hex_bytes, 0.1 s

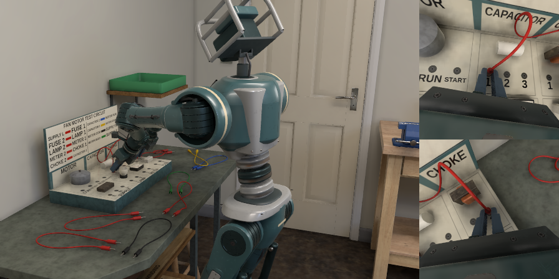R -327 626 1962, -45 81 37, 63 -1 78, 11. L -394 626 1771, -58 77 28, 45 1 89, 11. Base. Camera 701, 0 27 96, 100 -1 0

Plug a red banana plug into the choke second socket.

800800800800800800FFF800800800800800800FFE800800800
